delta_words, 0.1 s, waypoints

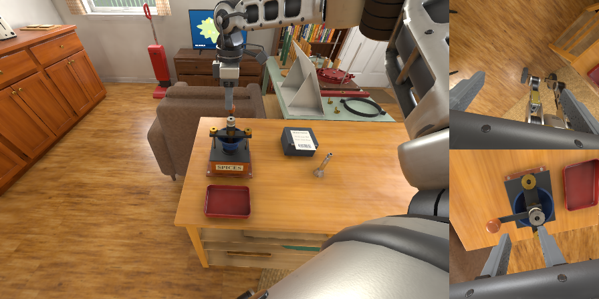R 14 276 479, 0 100 0, -5 0 -100, 40. L -426 124 127, 0 100 0, 89 0 45, 110. Base. Head -27 46. Camera 550, 0 72 70, 100 0 0

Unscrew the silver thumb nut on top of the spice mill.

R down 2 near 1 tipaway 0 L away 1 B500500500 E501500
